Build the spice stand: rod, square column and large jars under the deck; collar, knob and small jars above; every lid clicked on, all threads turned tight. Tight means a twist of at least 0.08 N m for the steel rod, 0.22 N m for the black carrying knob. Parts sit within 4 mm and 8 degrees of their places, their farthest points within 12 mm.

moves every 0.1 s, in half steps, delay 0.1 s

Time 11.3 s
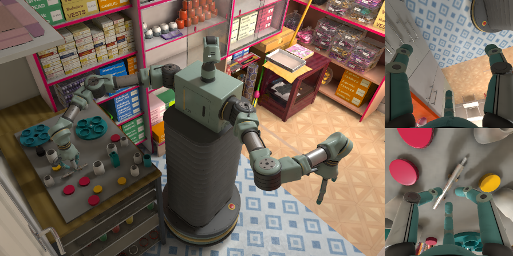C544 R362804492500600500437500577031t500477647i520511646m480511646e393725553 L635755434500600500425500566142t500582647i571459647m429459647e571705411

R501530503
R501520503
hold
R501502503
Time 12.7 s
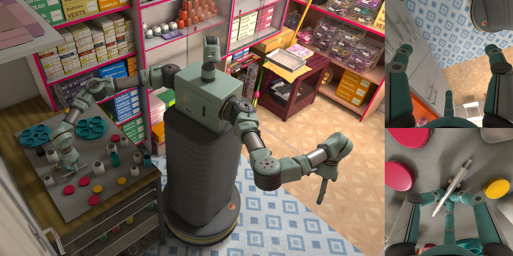C544 R362809492500600500436500577008t500483645i507506641m493506641e393728552 L635755434500600500425500566142t500582647i571459647m429459647e571705411

R500448504500500500500
R500428504t500515493i490491493m510491493
R501414503t500515493
R502418501
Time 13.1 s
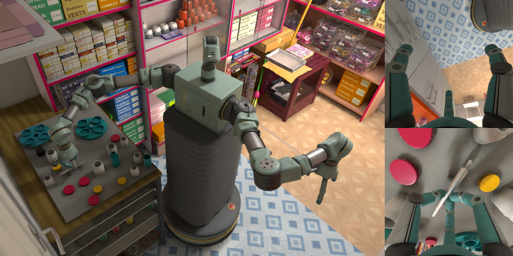C544 R361800493500600500437500577008t500484645i506507642m494507642e392723554 L635755434500600500425500566142t500582647i571459647m429459647e571705411

R502444501
hold
hold
hold
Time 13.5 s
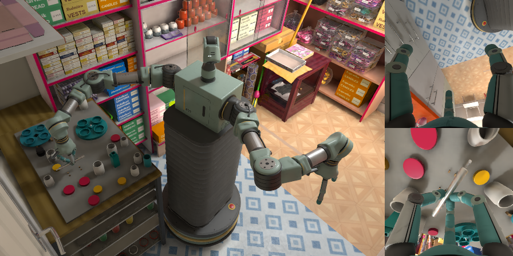C544 R362793492500600500436500577008t500484645i506507642m494507642e392719555 L635755434500600500425500566142t500582647i571459647m429459647e571705411

R503490504493492501500
R502482505486486502500
R501472507476478504500
R500464509469472505500
R500460513463470507500
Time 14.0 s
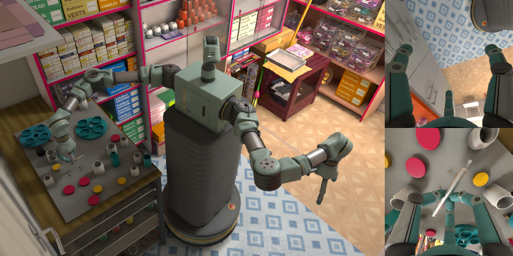C544 R362791492499600492431505572008t500484645i506507642m494507642e391718562 L635755434500600500425500566142t500582647i571459647m429459647e571705411

R501458516461470508500
R503460521458472509500
R503460526458472509500
R503464535457476511500
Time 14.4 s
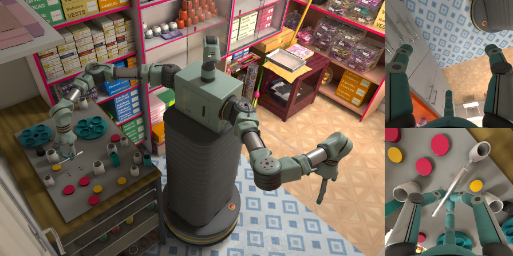C544 R362786494498597474421514559008t500484645i506507642m494507642e391719574 L635755434500600500425500566142t500582647i571459647m429459647e571705411

R504466542456478512500
R505472551454482513500
R506478556453484515500
R507484565453488515500
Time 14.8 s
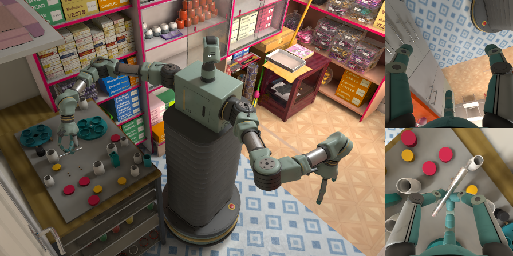C544 R362780499496587451413521544008t500484645i506507642m494507642e393722592 L635755434500600500425500566142t500582647i571459647m429459647e571705411

R509488571454492518500
R509492575455498521500
R510492576455504521500
R510492578457510521500
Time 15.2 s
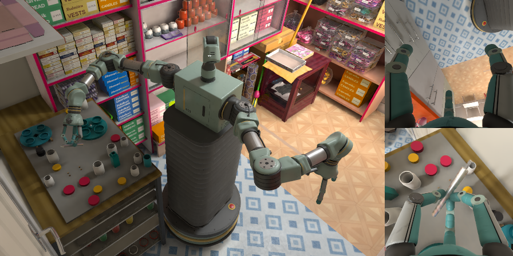C544 R363778509492572431408522534008t500484645i506507642m494507642e400725612 L635754434500600500425500566142t500582647i571459647m429459647e571705411

R510492576457516520500
R508492568465518517500
R507494554473520514500
R505492545480518510500
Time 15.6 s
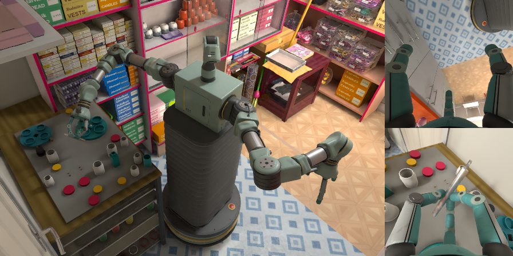C544 R364777520480552417408520535008t500484645i506507642m494507642e409724627 L635754435500600500425500566142t500582647i571459647m429459647e571705411

R507496541480520508500e529500536 Le496502498
R508494548479524508500e537504538
R509494555474532508500
R510494562472538507500
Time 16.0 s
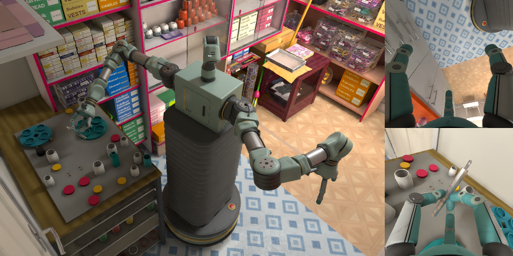C544 R365776527468541415412519543008t500484645i506507642m494507642e414723634 L635755434500600500425500566142t500582647i571459647m429459647e571705411

R512494563473542505500
R511494561474544503500
R511494556477544502500
R509494555478546500500
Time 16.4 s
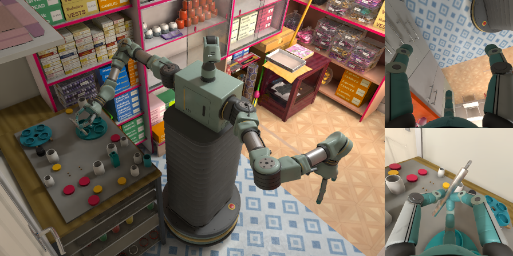C544 R366775537448527419422524558008t500484645i506508642m494507642e420722640 L635754435500600500425500566142t500582647i571459647m429459647e571705411

R510492553480546499500
R510492553481546498500
R510492553483548499500
R508492553485548499500
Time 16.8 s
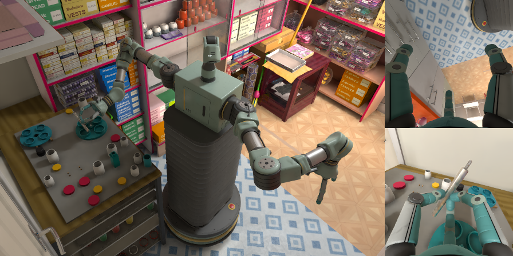C544 R367774545429519432439532572008t500484645i506508642m494507642e422722641 L635754434500600500425500566142t500582647i571459647m429459647e571705411

R509492551487550500500
R506492552491550500500
R508492553496550503500e464508468
R507494554504550506500e459508461
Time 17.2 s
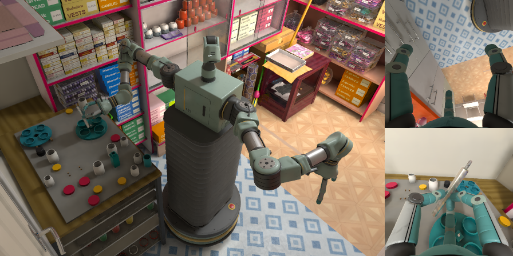C544 R368774554414515452460539583008t500484645i506508642m494508642e420724640 L635754434500600500425500566142t500582647i571459647m429459647e571705411

R509498555511548510500
R507508550521542512500
R506516543529536514500
R505526531537530515500
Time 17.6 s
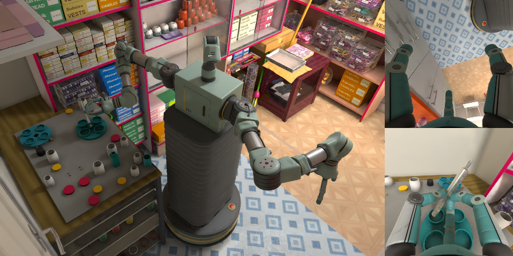C544 R368774564404513477482534592008t500484645i506508642m494508642e414725634 L635755434500600500425500566142t500582647i571459647m429459647e571705411

R503532521541526517500e452542428
R503534512538522518500
R502532505533518518500
R501524503525512517500
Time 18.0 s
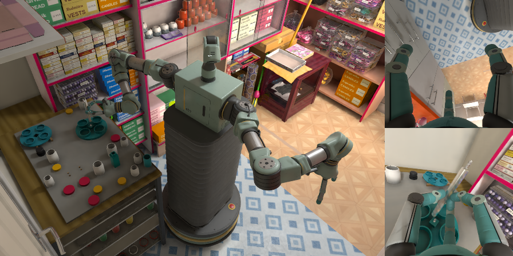C544 R369779568401508494495513599008t500484645i506508642m494508642e407731623 L635754434500600500425500566142t500582647i571459647m429459647e571705411

R502516501520508514500
hold
R502502501
hold
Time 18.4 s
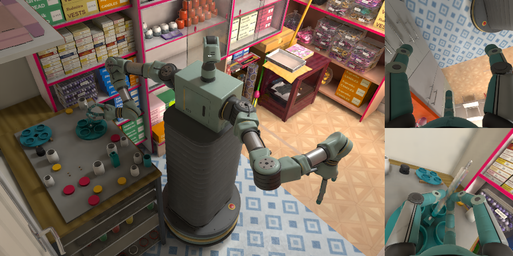C544 R369782569400501500500500600008t500484645i506508642m494508642e404737617 L635755434500600500425500566142t500582647i571459647m429459647e571705411

hold
hold
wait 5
R502502501
R500506500
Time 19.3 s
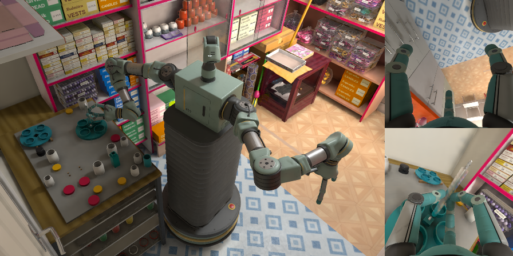C544 R369782569400500501501500600008t500484645i506508642m494507642e404738617 L635755434500600500425500566142t500582647i571459647m429459647e571705411

R500510500
R500510500
R500512500
R500512500
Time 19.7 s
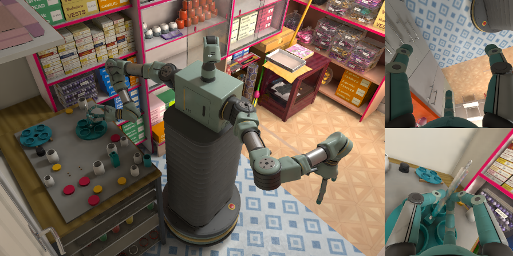C544 R369784568400500501501500600008t500484645i506508642m494508642e404739616 L635755434500600500425500566142t500582647i571459647m429459647e571705411

R500512500
R502512501
R502512501e503514499
R504512502e504516500
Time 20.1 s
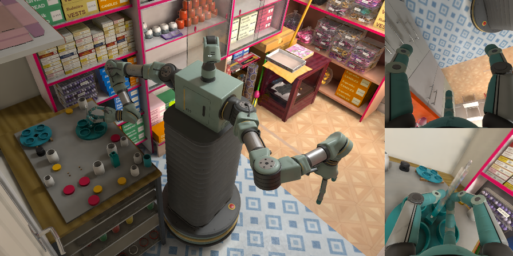C544 R368786568400500501501500600008t500484645i506508642m494508642e403740615 L635755434500600500425500566142t500582647i571459647m429459647e571705411

R501496503i489490492e499498497
hold
hold
hold
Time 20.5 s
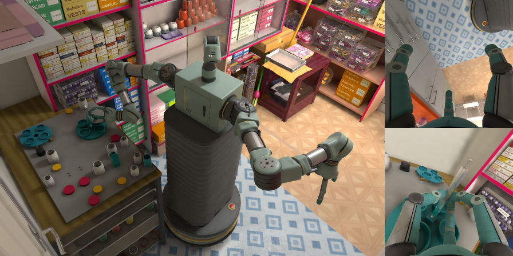C544 R369786568400500501501500600007t500484645i506507642m494508642e403740615 L635755434500600500425500566142t500582647i571459647m429459647e571705411

hold
hold
R506496501
R508494497
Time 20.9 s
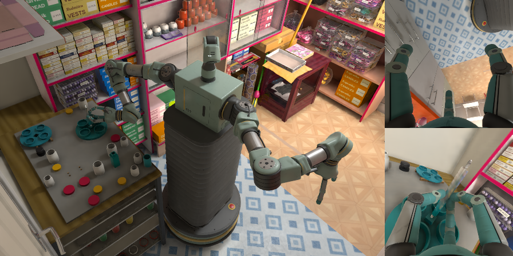C544 R368786568400500501501500600007t500484645i506507642m494508642e403740615 L635755434500600500425500566142t500582647i571459647m429459647e571705411

R509494495
R508500497
R505506498e504514502
R504512502e505516503
